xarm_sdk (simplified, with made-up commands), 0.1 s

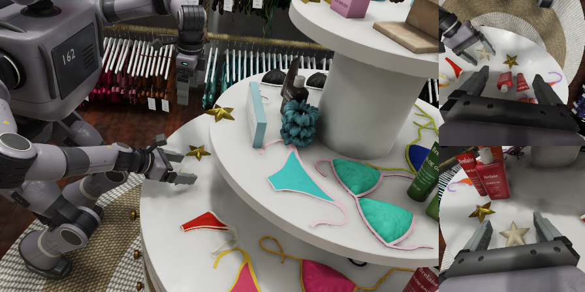R 511 -121 36, 70 55 -46, 62 -78 1, 88. L 478 -4 222, 0 0 -100, 0 100 0, 94. Camera 700 -863 743, -10 77 -63, 97 21 10
right.set_servo_cartesian([511.1, -121.4, 35.5, 178.8, -62.5, 39.4])
right.set_gripper_position(793)
left.set_servo_cartesian([477.9, -4.1, 222.0, -180.0, 0.0, -179.9])
left.set_gripper_position(850)

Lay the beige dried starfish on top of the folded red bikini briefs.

right.set_servo_cartesian([511.4, -121.7, 31.7, 178.8, -62.5, 39.0])
